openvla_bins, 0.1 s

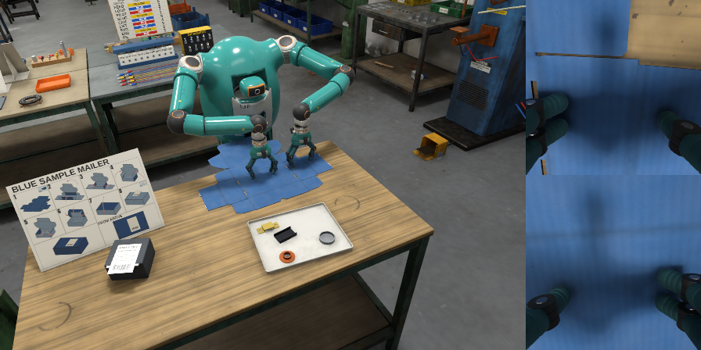R -1 -8 1527, 8 80 60, 91 -30 27, 70, tips 0 -44 145, 12 44 147, -12 43 147. L 170 -65 1583, 6 81 59, 91 -28 29, 73, tips 0 45 145, 12 -45 147, -12 -46 147. Base. Camera 1739, -7 -80 -59

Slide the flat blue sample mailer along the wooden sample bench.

129 128 128 128 127 128 137 128 128 128 128 128 128 128 128 128 129 128 128 128 128 128 145 128 128 128 128 128 128 128 128 128 128 128 128
